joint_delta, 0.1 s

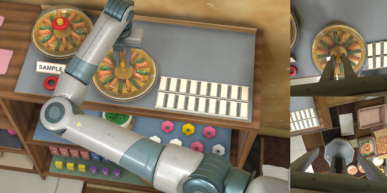R joints 114 5 -68 110 -59 103 -67, 355 63 1145, 0 0 -100, 0 -100 0, 128. L joints -23 80 41 102 84 -108 25, 397 669 921, 1 1 -100, 33 -94 -1, 22. Torso joints 609. Base. Camera -352 168 2213, 44 25 -86, 47 -88 -1

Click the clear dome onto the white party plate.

R501498500494500502497500 L494495487498496513498495 T499 B500500500
